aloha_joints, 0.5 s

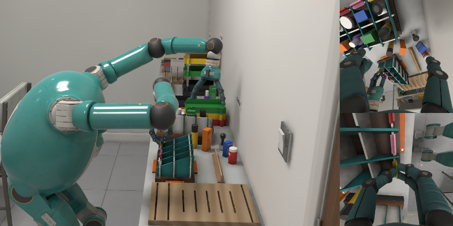R joints 116 42 -70 113 97 -93 -83, 395 6 69, -1 1 -100, -100 -1 1, 0, tips 0 -6 145, 12 8 146, -12 8 146. L joints 137 57 -95 64 -56 94 6, 599 166 202, -8 -16 -98, 86 -51 1, 126, tips 0 75 145, 12 -74 147, -12 -74 146. Torso joints 372. Base. Camera 437 -1618 754, 0 94 -33, 100 1 2
[2.396, 0.993, -1.660, 1.118, -0.978, 1.649, 0.098, 1.00, 0.000, 0.075, 0.145, 0.012, -0.074, 0.147, -0.012, -0.074, 0.146, 2.029, 0.725, -1.216, 1.971, 1.686, -1.620, -1.448, 0.00, 0.000, -0.006, 0.145, 0.012, 0.008, 0.146, -0.012, 0.008, 0.146, 0.372, 0.000, 0.000, 0.000]

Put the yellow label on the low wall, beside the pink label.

[2.396, 0.993, -1.660, 1.117, -0.978, 1.649, 0.098, 1.00, 0.000, 0.075, 0.145, 0.012, -0.074, 0.146, -0.012, -0.074, 0.147, 2.009, 0.719, -1.230, 1.973, 1.658, -1.607, -1.448, 0.00, 0.000, 0.016, 0.131, 0.012, -0.009, 0.137, -0.012, -0.011, 0.137, 0.372, 0.000, 0.000, 0.000]
